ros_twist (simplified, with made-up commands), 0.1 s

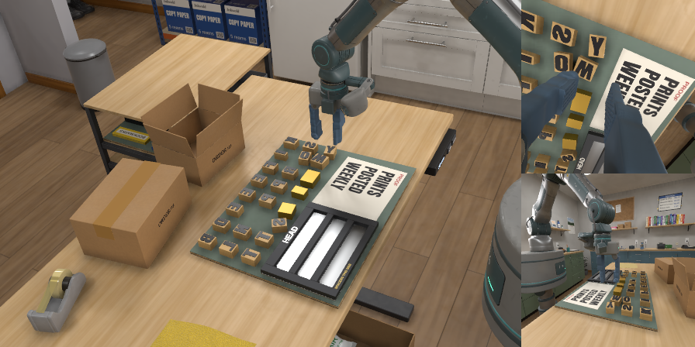R 525 -362 110, 0 1 -100, -97 26 0, 39. Base. Camera 362 856 982, 23 -75 -62, -97 -21 -10

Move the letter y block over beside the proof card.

twist: {linear: {x: 0.030, y: -0.104, z: -0.075}, angular: {x: 0.00, y: -0.01, z: 0.27}}
gripper: {position: 0.039}
cmd_vel: {linear: {x: 0.000, y: 0.000}, angular: {z: 0.00}}
